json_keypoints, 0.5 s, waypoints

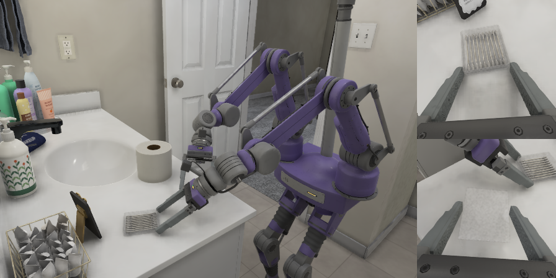R 581 3 40, 50 58 -64, 76 -65 0, 79. L 724 51 15, 71 -34 -62, -44 -90 0, 78. Camera 978 622 509, -53 -75 -38, -82 57 3
{"right": {"points": [521.2, -67.3, 116.8, 542.7, 34.8, 39.5, 618.5, -29.3, 39.7]}, "left": {"points": [639.0, 91.9, 88.9, 702.5, 7.0, 14.4, 745.2, 94.8, 14.8]}}

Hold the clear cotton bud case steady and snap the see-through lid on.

{"right": {"points": [558.7, -65.2, 117.4, 556.3, 38.8, 40.8, 642.3, -3.8, 40.4]}, "left": {"points": [633.6, 169.3, 88.9, 663.0, 68.2, 14.5, 732.3, 131.9, 14.9]}}
